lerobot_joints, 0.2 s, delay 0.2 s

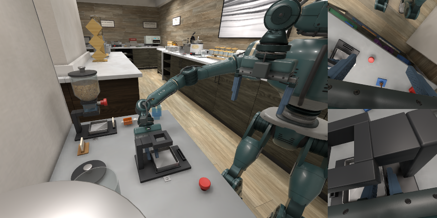R joints 69 46 -87 48 -44 61 -87, 603 -316 37, 26 66 -71, 93 -38 -1, 21. L joints 112 1 -90 81 -69 94 -100, 410 -74 295, 0 0 -100, 0 100 0, 110. Torso joints 346. Base. Camera 861 41 461, -59 -67 -44, -75 66 1
{"right_j1.pos": 69.1, "right_j2.pos": 46.3, "right_j3.pos": -87.0, "right_j4.pos": 47.6, "right_j5.pos": -44.4, "right_j6.pos": 60.7, "right_j7.pos": -86.9, "right_grip.pos": 19, "left_j1.pos": 111.6, "left_j2.pos": 1.5, "left_j3.pos": -90.1, "left_j4.pos": 80.5, "left_j5.pos": -68.7, "left_j6.pos": 93.9, "left_j7.pos": -100.2, "left_grip.pos": 100, "t1.pos": 346.4, "forward.pos": 0.0, "left.pos": 0.0, "turn_left.pos": 0.0}

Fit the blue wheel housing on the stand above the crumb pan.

{"right_j1.pos": 74.2, "right_j2.pos": 53.7, "right_j3.pos": -90.4, "right_j4.pos": 55.0, "right_j5.pos": -45.3, "right_j6.pos": 62.3, "right_j7.pos": -83.3, "right_grip.pos": 55, "left_j1.pos": 111.5, "left_j2.pos": 1.5, "left_j3.pos": -90.2, "left_j4.pos": 80.6, "left_j5.pos": -68.8, "left_j6.pos": 93.8, "left_j7.pos": -100.1, "left_grip.pos": 100, "t1.pos": 347.6, "forward.pos": 0.0, "left.pos": 0.0, "turn_left.pos": 0.0}
